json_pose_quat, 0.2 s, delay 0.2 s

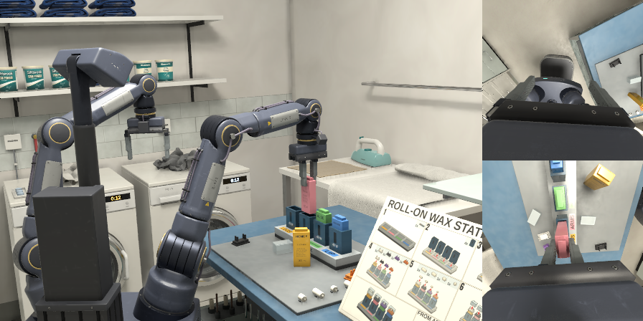R 332 -560 220, 0 0 -100, -51 86 0, 23. L 373 -55 311, 0 0 -100, 0 -100 0, 110. Base. Camera -1294 -471 622, 98 7 -20, 6 -100 -4
{"right": {"position": [0.332, -0.560, 0.220], "rotation": [0.000, -0.263, 0.965, 0.000], "gripper": 0.023}, "left": {"position": [0.373, -0.055, 0.311], "rotation": [0.001, -1.000, 0.000, 0.001], "gripper": 0.110}, "base": [0.000, 0.000, 0.000]}

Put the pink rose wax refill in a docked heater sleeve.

{"right": {"position": [0.331, -0.560, 0.189], "gripper": 0.019}, "left": {"rotation": [0.001, -1.000, 0.000, 0.000]}}
